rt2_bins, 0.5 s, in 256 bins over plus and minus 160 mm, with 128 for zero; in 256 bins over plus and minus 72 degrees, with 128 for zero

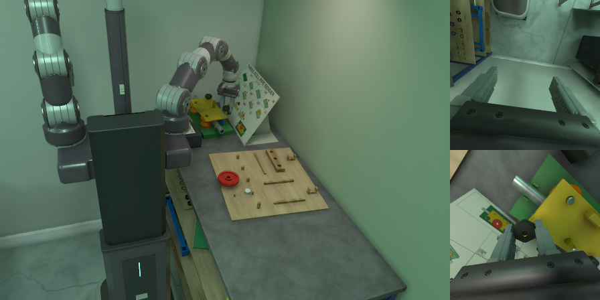R 438 -547 147, -2 0 -100, 60 80 -1, 36. L 388 208 366, 0 0 -100, 0 100 0, 94. Base. Camera -1131 79 1082, 76 -31 -58, -32 -94 8

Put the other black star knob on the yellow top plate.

0 147 132 121 129 128 135 254 128 128 128 128 128 128 0 128 128 128
